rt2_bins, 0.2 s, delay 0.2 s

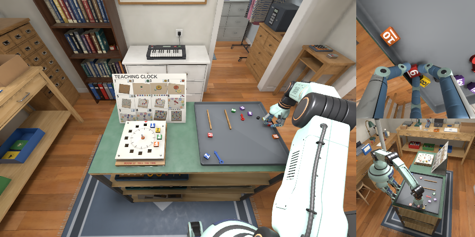R 568 -346 38, 0 0 -100, 86 51 0, 21, tips 0 -21 146, 12 7 144, -18 12 146. Base. Head 0 50. Camera 47 210 702, 64 0 -77, 0 -100 0

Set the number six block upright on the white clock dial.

0 120 159 146 129 128 113 245 128 129 128 127 128 127 129 127 127 128 128 128 128 128
